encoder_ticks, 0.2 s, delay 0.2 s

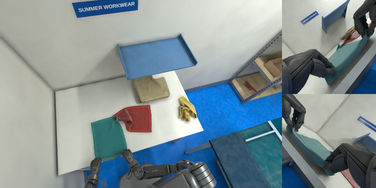R joints 1 15 -71 91 -69 -58 95, 350 44 40, 54 12 -83, 82 13 55, 0, tips 11 31 105, 17 41 105, 3 42 105, -11 38 103, -24 40 92. L joints -26 31 -12 98 -42 12 61, 378 213 42, 49 -26 -83, -74 37 -56, 0, tips 13 -31 106, 19 -41 105, 4 -41 107, -10 -38 102, -23 -40 92. Torso joints 871. Base. Camera 213 36 1214, 40 -25 -88, -43 -90 6
2056,2219,1237,3083,1259,1392,3130,0,11,31,105,17,41,105,3,42,105,-11,38,103,-24,40,92,1748,2398,1915,3163,1575,2186,2747,0,13,-31,106,19,-41,105,4,-41,107,-10,-38,102,-23,-40,92,871,0,0,2048

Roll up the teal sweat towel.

2090,2231,1285,3178,1532,1384,2938,0,15,48,98,17,31,101,4,37,103,-11,38,103,-23,41,92,1957,2661,1582,3254,1714,1899,2883,0,14,-51,98,17,-33,102,4,-34,103,-10,-38,102,-23,-40,92,871,0,0,2048
